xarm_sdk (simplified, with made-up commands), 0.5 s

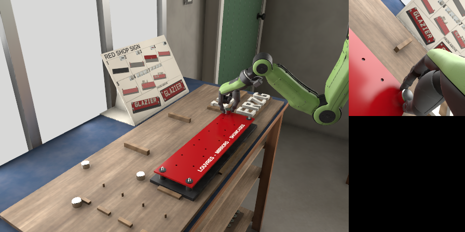R 476 -205 67, 0 -8 -100, 100 -7 1, 6, tips 4 31 124, 21 59 126, 6 44 71, -10 41 62. Base. Camera 408 878 579, 22 -86 -45, -97 -25 1
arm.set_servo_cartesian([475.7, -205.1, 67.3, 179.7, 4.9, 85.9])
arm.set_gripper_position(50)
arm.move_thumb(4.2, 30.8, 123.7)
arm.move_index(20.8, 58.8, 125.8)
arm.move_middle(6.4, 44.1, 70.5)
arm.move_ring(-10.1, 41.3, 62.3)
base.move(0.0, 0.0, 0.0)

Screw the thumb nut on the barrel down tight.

arm.set_servo_cartesian([475.3, -207.5, 68.1, 179.8, 4.9, 85.7])
arm.set_gripper_position(128)
arm.move_thumb(14.1, 24.9, 124.4)
arm.move_index(17.5, 66.8, 125.6)
arm.move_middle(6.4, 44.1, 70.6)
arm.move_ring(-10.1, 41.3, 62.4)
